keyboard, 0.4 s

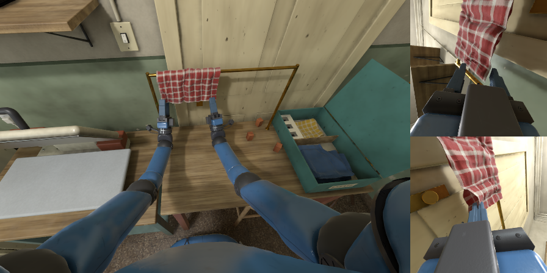R 34 519 625, -18 -74 64, 20 -67 -72, 2. L -199 520 608, 2 -75 66, 3 66 75, 57. Base. Head -6 53. Camera 829, 0 79 61, 100 0 0

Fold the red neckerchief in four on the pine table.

R> x2
